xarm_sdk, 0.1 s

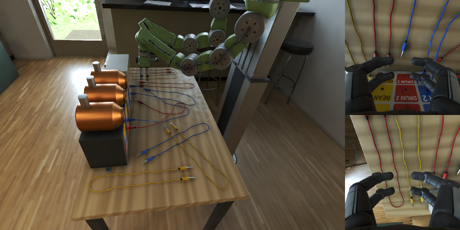R 501 -307 97, -1 0 -100, 8 100 0, 33, tips 18 -24 131, 18 25 130, -18 24 131, -18 -25 131. L 527 -97 95, 3 1 -100, -3 100 1, 33, tips 18 24 131, 18 -24 130, -18 -25 131, -18 25 130. Base. Camera 515 921 672, -14 -74 -66, -99 13 6
right.set_servo_cartesian([500.9, -307.0, 96.6, 179.9, -0.9, 175.3])
right.set_gripper_position(224)
right.move_thumb(18.5, -24.4, 130.6)
right.move_index(18.4, 24.9, 130.5)
right.move_middle(-18.4, 24.3, 130.8)
right.move_ring(-18.4, -24.9, 130.7)
left.set_servo_cartesian([527.2, -97.0, 94.6, 179.5, 1.9, -178.5])
left.set_gripper_position(221)
left.move_thumb(18.2, 24.3, 130.6)
left.move_index(18.4, -24.4, 130.3)
left.move_middle(-18.4, -24.7, 130.5)
left.move_ring(-18.4, 24.6, 130.5)
base.move(0.0, 0.0, 0.0)

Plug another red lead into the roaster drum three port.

right.set_servo_cartesian([500.2, -307.0, 97.0, 179.9, -0.8, 175.3])
right.move_index(18.4, 25.2, 130.4)
right.move_middle(-18.4, 24.6, 130.8)
right.move_ring(-18.4, -25.6, 130.8)
left.set_servo_cartesian([523.6, -131.9, 62.2, 179.8, 1.6, -178.0])
left.move_index(18.4, -25.1, 130.5)
left.move_middle(-18.4, -25.2, 130.3)
left.move_ring(-18.4, 25.0, 130.4)
base.move(-0.1, 0.0, 0.0)
